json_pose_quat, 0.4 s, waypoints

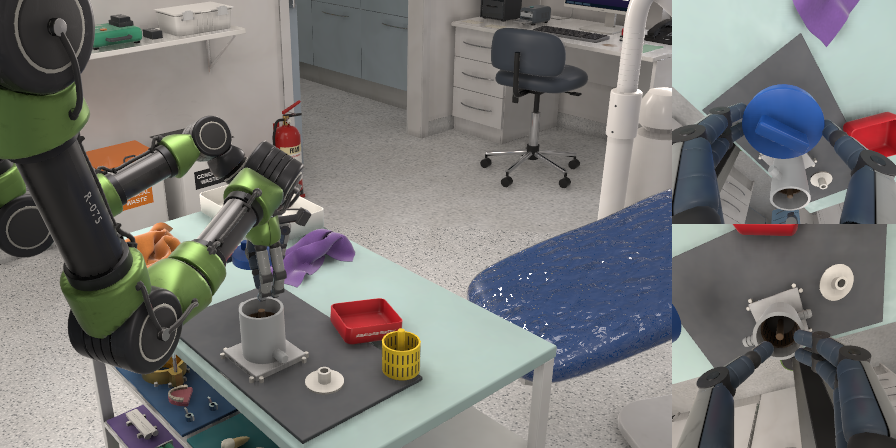R 485 30 1022, -1 -1 -100, -21 -98 1, 22, tips 0 -20 146, 12 19 146, -12 19 146. L 565 188 1000, 0 0 -100, 78 -62 0, 78, tips 0 48 145, 12 -47 147, -12 -48 146. Base. Camera -121 -976 1665, 55 73 -42, 79 -61 -3
{"right": {"position": [0.485, 0.030, 1.022], "rotation": [0.003, 0.995, -0.104, -0.002], "gripper": 0.022, "thumb": [0.000, -0.020, 0.146], "index": [0.012, 0.019, 0.146], "middle": [-0.012, 0.019, 0.146]}, "left": {"position": [0.565, 0.188, 1.000], "rotation": [0.001, 0.901, 0.433, 0.001], "gripper": 0.078, "thumb": [0.000, 0.048, 0.145], "index": [0.012, -0.047, 0.147], "middle": [-0.012, -0.048, 0.146]}, "base": [0.000, 0.000, 0.000]}

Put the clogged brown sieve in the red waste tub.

{"right": {"position": [0.483, 0.040, 1.016], "rotation": [0.000, 0.995, -0.105, -0.002], "gripper": 0.023, "thumb": [0.000, -0.020, 0.145]}, "left": {"position": [0.565, 0.187, 1.000], "gripper": 0.063, "thumb": [0.000, 0.031, 0.144], "index": [0.012, -0.032, 0.146], "middle": [-0.012, -0.033, 0.146]}}
